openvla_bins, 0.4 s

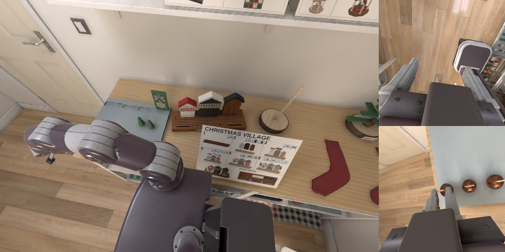R -608 76 817, -12 -3 99, 95 27 12, 17. L -432 708 300, 0 52 86, 17 -84 51, 94. Base. Head -80 59. Camera 831, 0 -52 -86

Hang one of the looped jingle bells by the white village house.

132 108 96 123 126 124 38 128 128 128 128 128 128 255 128 128 128 128 128
